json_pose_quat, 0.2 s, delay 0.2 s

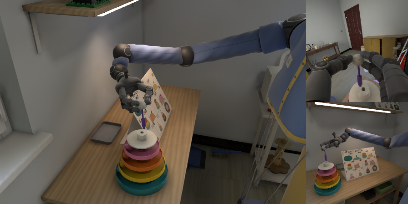R 726 177 363, -55 83 -9, 82 52 -23, 19, tips 0 -22 176, 15 18 177, -15 22 178. Camera 584 960 827, 11 -86 -50, -99 -14 2
{"arm": {"position": [0.726, 0.177, 0.363], "rotation": [0.628, -0.420, -0.606, -0.249], "gripper": 0.019, "thumb": [0.000, -0.022, 0.176], "index": [0.015, 0.018, 0.177], "middle": [-0.015, 0.022, 0.178]}}

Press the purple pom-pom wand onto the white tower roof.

{"arm": {"position": [0.726, 0.178, 0.361], "rotation": [0.629, -0.419, -0.605, -0.250], "gripper": 0.005, "thumb": [0.000, -0.009, 0.171], "index": [0.015, 0.010, 0.175], "middle": [-0.015, 0.008, 0.173]}}
